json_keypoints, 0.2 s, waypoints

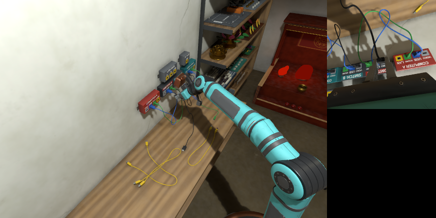R 796 -254 286, 73 6 -68, -9 100 -1, 20. Camera 213 449 1037, 52 -51 -68, -73 -68 -6
{"arm": {"points": [708.3, -260.6, 367.7, 797.6, -273.5, 286.2, 794.2, -233.9, 285.8]}}

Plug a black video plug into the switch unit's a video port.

{"arm": {"points": [756.4, -259.2, 346.1, 846.6, -262.9, 266.3, 844.7, -243.0, 265.8]}}
